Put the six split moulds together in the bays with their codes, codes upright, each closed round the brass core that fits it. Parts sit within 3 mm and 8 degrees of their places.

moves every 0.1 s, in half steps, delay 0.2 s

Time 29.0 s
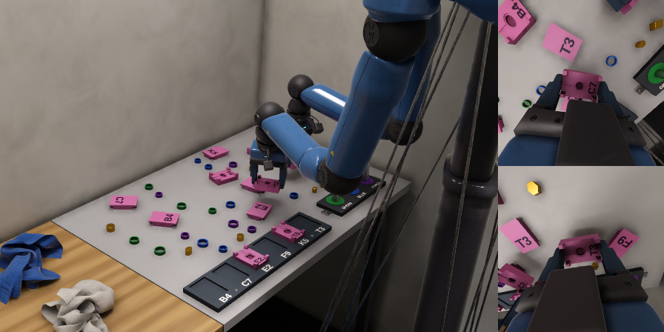C528 R550727691500600501577500564068e617674647 L528726652506597524597500474069e564671568

R505500411498556501500 L467502384497518500500
R502500411498556501500 L467502384500518500500
R502500411498556501500 L467502384500516500500
R503500412497556500500 L467500384498516501500
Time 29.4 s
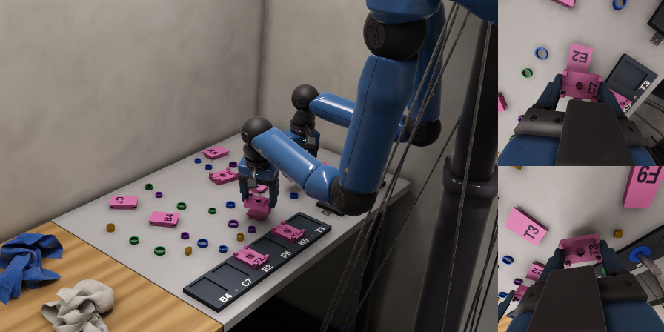C528 R552727674500600501595500532068e625672645 L522726629509597523593500463069e568673558

R503500412497556500500 L467500384498518501500
R502500411500556500500 L467502384498518501500
R502500411500556500500 L466502383498516501500
R502500411498554501500 L466502386499516498500
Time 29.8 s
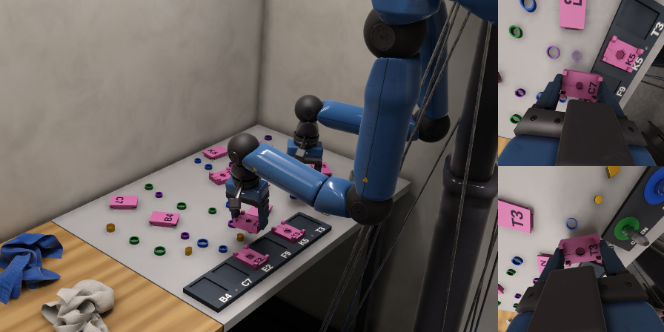C528 R553727654500600501600500490068e632671650 L516726604512597522587500451069e575674549

R502502413498554501500 L467502390499516498500
R500506425497548500500 L471508402498514501500
R501512438497540500500 L477514418498512501500
R500518456498528501500 L483520444497508500500
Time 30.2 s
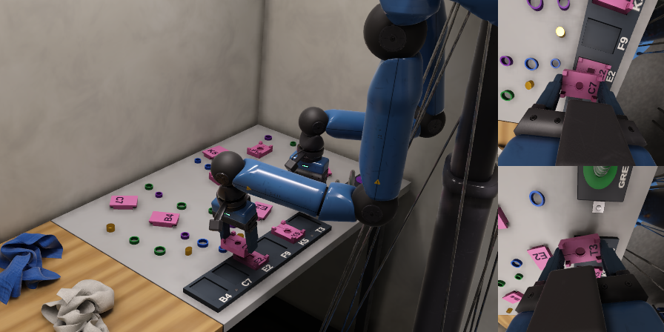C528 R554727634500600501586500448068e630672658 L509726577515597520580500440069e578674549

R500520474498516501500 L489522468498506501500
R500518490 L496520485
R500512497 L499514496
R500508500 L500508500
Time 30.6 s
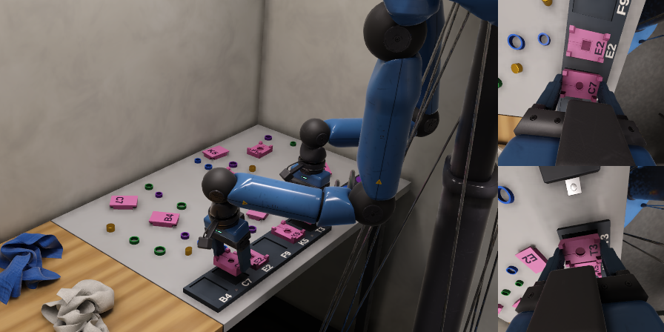C528 R554731627500600500577501437068e627672659 L506731569515597519577500437069e577674549

R500504500 L500504500
R500502500
hold
L500500500
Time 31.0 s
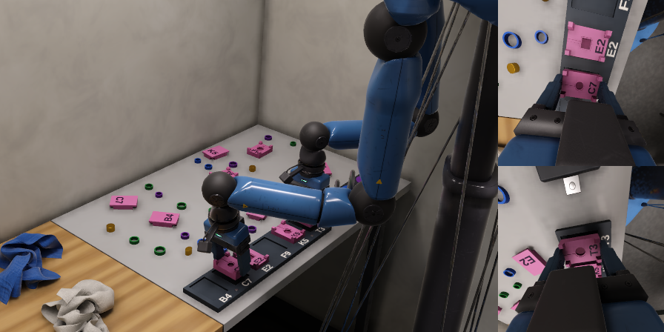C528 R554733627499600500577500437068e627672659 L506732569515597519577500437069e577674549

hold
L500500500
R500504500 L497506500
R501510502 L497512500
R501514502 L500514500
R500516500 L500514500
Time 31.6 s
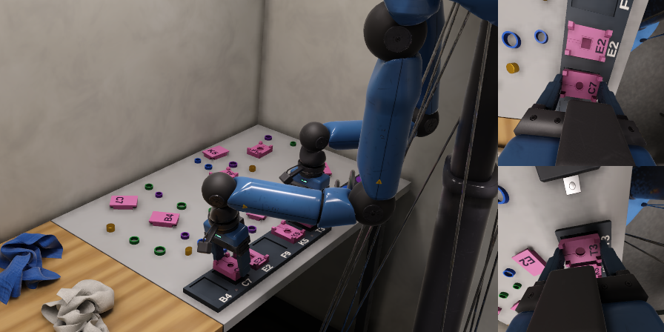C528 R554734627499600500578500437068e627672659 L506733569515597519577500437069e577674549

R500512500 L500512500
R500508500 L500508500
hold
hold
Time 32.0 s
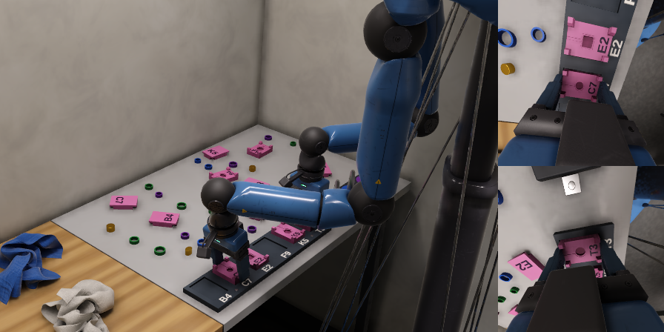C528 R554737627500600500578500437068e627672659 L506736569515597519577500437069e576674549

R500502500500500500505 L500502500500500500505
hold
R500500500 L500500500
hold
R500500500500500500507 L500498500500500500506
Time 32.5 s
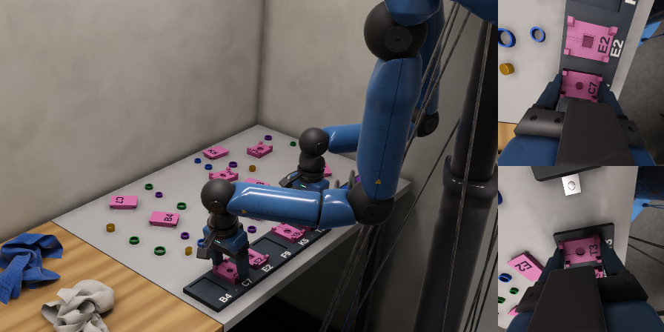C528 R554737627500600500578500437072e627672659 L506736569515597519577500437074e576674549

hold
R500496500 L500496500
R500482500 L500484500
R500468503 L500470500
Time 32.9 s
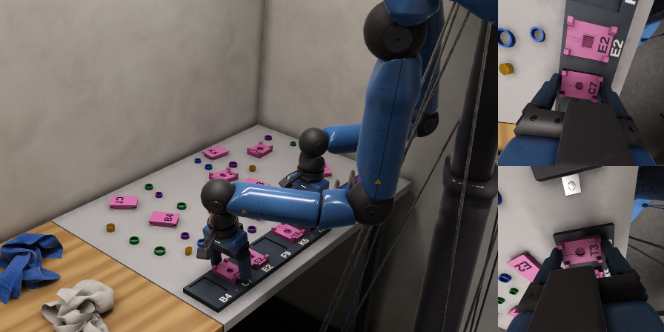C528 R554737627500600500578500437080e627672659 L506736569515597519577500437080e576674549

R505466519502506499500 L502470496498500501500
R508470538503512497460 L501476492
R508478563503518497460 L503482485497500503500
R507488585503524497460 L504484479494500505500
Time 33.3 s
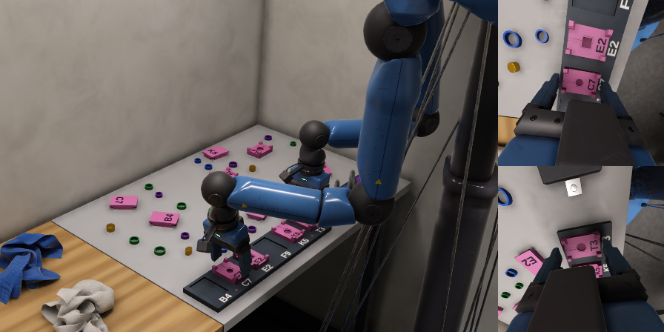C528 R554731630500600500576500435080e629672659 L506731568515597518577500437080e577674549

R509496599505528496500 L505488475492500506500
R507498606506530495500 L503490472492500506500
R511500608505530493461 L504494471492500506500
R518500604505530493500 L504498471491500508500
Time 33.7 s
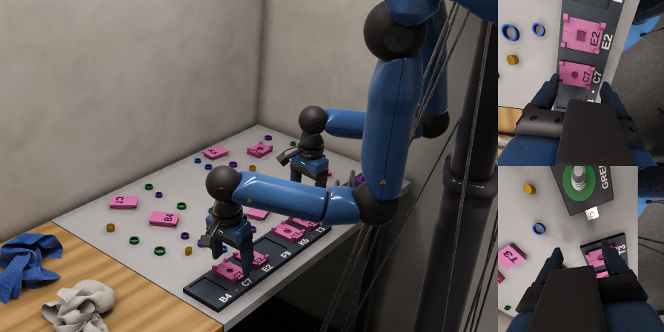C528 R556728649503600502562500422060e634671652 L507727564511598514577500437080e580674549

R530500600506530495500 L504500471491500508500
R542500592506530495500 L504500471489500506500
R555504577503526495500 L506498472491500505500
R558508561503522495500 L505498475492500506500
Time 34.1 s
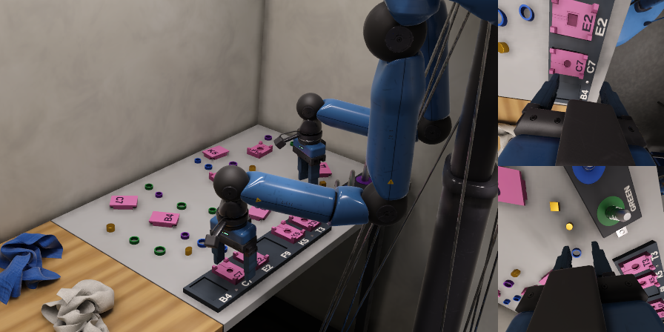C528 R561728671508600503543500409036e632671643 L508727557506600507577500437080e585673549

R547514542503514497500 L504500479494500505500
R532518523503508497500 L502502483495500504500
R516518510 L500500484495500504500
R504512505502502499500 L501500489
